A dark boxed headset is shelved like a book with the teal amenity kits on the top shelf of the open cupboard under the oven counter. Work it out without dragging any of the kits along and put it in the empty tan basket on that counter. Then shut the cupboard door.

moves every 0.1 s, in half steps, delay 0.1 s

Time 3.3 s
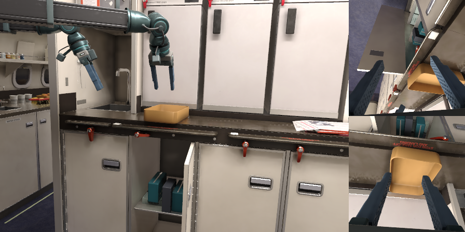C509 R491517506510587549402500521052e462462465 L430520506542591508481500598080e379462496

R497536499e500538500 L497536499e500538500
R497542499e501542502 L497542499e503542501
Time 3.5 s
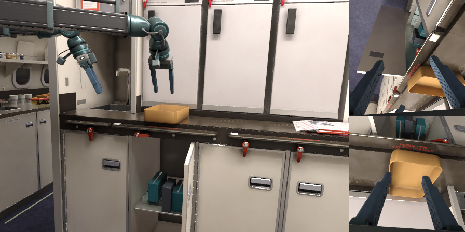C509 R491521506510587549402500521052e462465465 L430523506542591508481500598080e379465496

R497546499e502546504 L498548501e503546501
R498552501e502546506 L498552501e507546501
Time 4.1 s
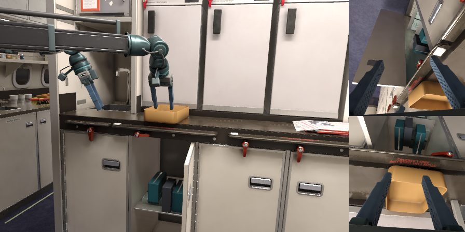C509 R491537506510587547402500521052e462480466 L430539506540591508481500598080e380480496

R497552499e501546502 L497554499e503546501
R497550499e501546502 L497552499e503546501
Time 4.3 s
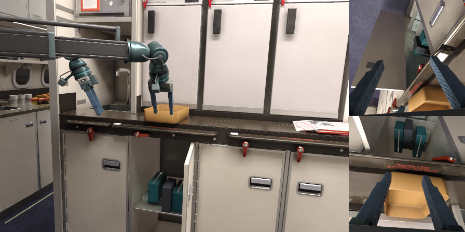C509 R491542506510587547402500521052e462485466 L430544506540591508481500598080e380485496

R497550499e501546502 L497552499e503546501
R497550499e501546502 L497552499e503546501
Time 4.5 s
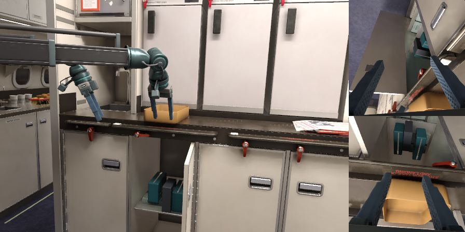C509 R491547506510587547402500521052e462490466 L430549506540591508481500598080e380490496

R497550499e501546502 L497552499e503546501
R498552501e501546502 L498552501e503546501
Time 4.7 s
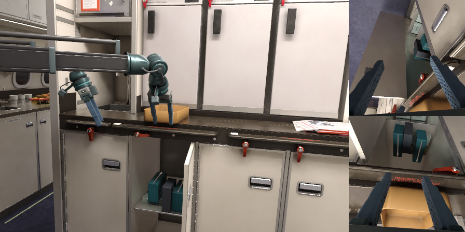C509 R491551506510587547402500521052e462495466 L430554506540591508481500598080e380495496

R498552501e502546504 L498554501e503546501
R497552499e501546502 L498554501e504546500
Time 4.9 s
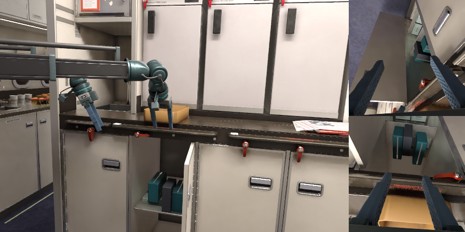C509 R491557506510588547402500521052e462500466 L430559506540591508481500598080e380500496

R497548499e500546500 L497550499e500546500
R497550499e500546500 L497552499e500546500
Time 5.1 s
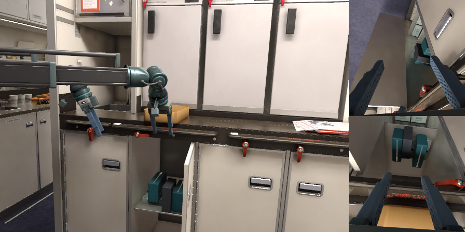C509 R491562506510588547402500521052e462505466 L430564506540591508481500598080e380505496

R497552499e501546502 L497552499e503546501
R498552501e502546504 L498554501e504546500
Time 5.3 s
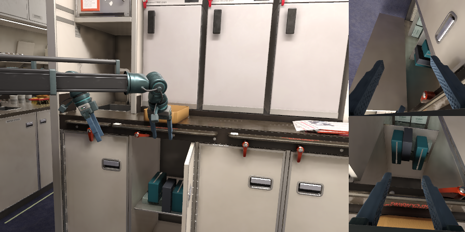C509 R491566506510587547402500521052e462510466 L430569506540591508481500598080e380510496

R498552501e502546504 L498554501e503546501
R497552499e501546502 L497554499e503546501
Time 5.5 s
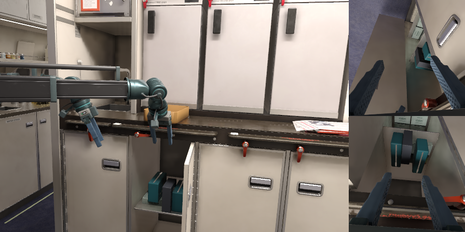C509 R491572506510588547402500521052e462515466 L430574506540591508481500598080e380515496

R497552499e501546502 L497554499e502546499
R499550498e503546501 L497552499e502546499
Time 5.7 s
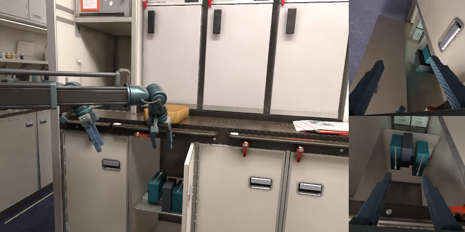C509 R491577506510588547402500521052e462520466 L430579506540591508481500598080e380520496

R500550500e503546501 L498552501e502546499
R498550501e500546500 L498550501e502546499
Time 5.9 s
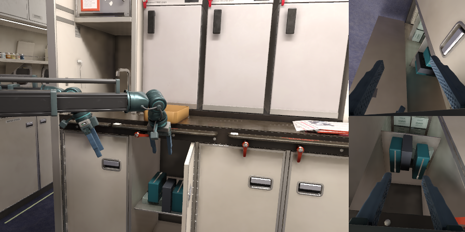C509 R491582506510588547402500521052e462525466 L430584506540591508481500598080e380525496

R497552499e501546502 L497552499e503546501
R497548499e500546500 L497550499e502546499
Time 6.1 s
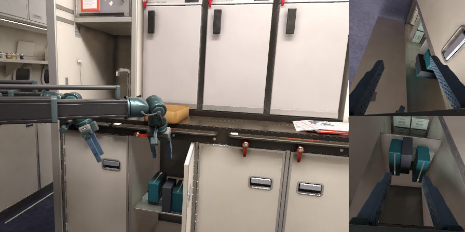C509 R491587506510587547402500521052e462530466 L430589506540591508481500598080e380530496

R497552499e501546502 L499554498e504546500
R498550501e501546502 L500552500e504546500
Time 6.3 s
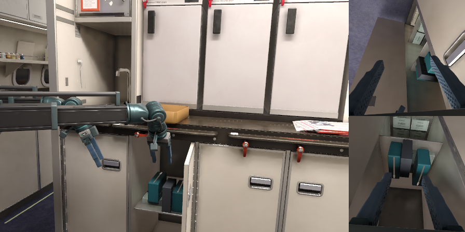C509 R491591506510587548402500521052e462535466 L430594506540591508481500598080e380535496

R498552501e501546502 L498552501e503546501
R497550499e501546502 L497552499e500546500
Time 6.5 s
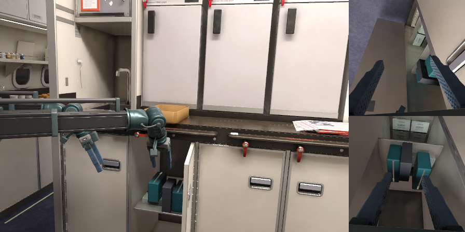C509 R491596506510587548402500521052e462540466 L430599506540591508481500598080e380540496

R497550499e500546500 L497552499e502546499
R499550498e500546500 L498552501e503546501
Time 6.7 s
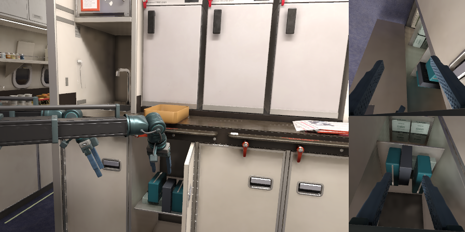C509 R491601506510587547402500521052e462545466 L430604506540591508481500598080e380545496

R500546500e502546499 L498548501e500546500
R498542501e498546496 L497544499e496546500
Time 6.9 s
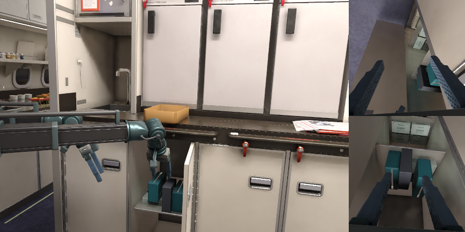C509 R491606506510587548402500521052e462550466 L430609506540591508481500598080e380550496

R497534499e498542494 L497536499e495542498
R497524499e498530496 L498526501e497530499
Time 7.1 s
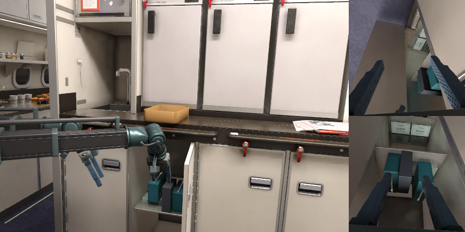C509 R491611506510587549402500521052e462555466 L430613506541591508481500598080e380555496

R498514501e500518500 L500516500e500518500
R498508501e501510502 L500508500e500510500
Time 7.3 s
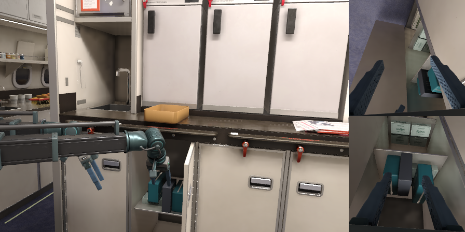C509 R491614506510586549402500521052e462559465 L430616506542591508481500598080e379559496

hold
hold
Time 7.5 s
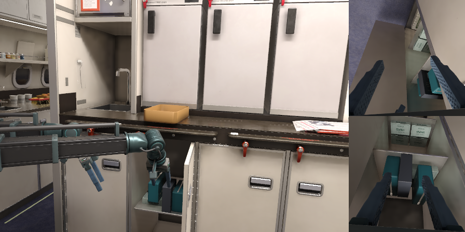C509 R491615506510587549402500521052e462560465 L430617506542591508481500598080e379560496

L497496499
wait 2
R499500498 L498502501
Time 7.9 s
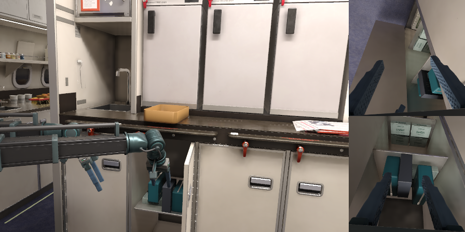C509 R491615506510587549402500521052e462560465 L430617506542591508481500598080e379560496

R499512498e500516500 L498514501e500516500
R498530501e501532502 L497532499e502532499
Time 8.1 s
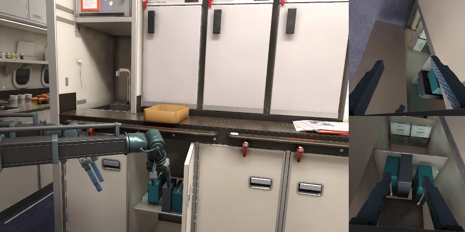C509 R491615506510587549402500521052e462560465 L430618506542591508481500598080e379560496

R498546501e500544504 L497546499e504544500
R498554501e503548507 L498554501e507548501
